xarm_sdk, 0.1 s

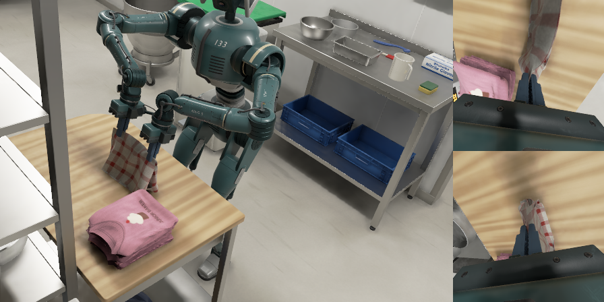R 490 -8 953, 26 0 -97, -97 1 -26, 3. L 484 162 952, 25 -1 -97, -97 0 -25, 3. Base. Camera 1255 1126 1892, -62 -52 -58, -71 69 14
right.set_servo_cartesian([489.6, -8.4, 953.4, -165.1, 0.4, -90.5])
right.set_gripper_position(25)
left.set_servo_cartesian([484.5, 161.7, 952.4, -165.8, -0.5, -90.3])
left.set_gripper_position(24)
base.move(0.0, 0.0, 0.0)

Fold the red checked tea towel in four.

right.set_servo_cartesian([471.3, -8.3, 947.4, -164.0, 0.4, -90.5])
right.set_gripper_position(0)
left.set_servo_cartesian([466.2, 162.2, 946.7, -164.7, -0.5, -90.3])
left.set_gripper_position(6)
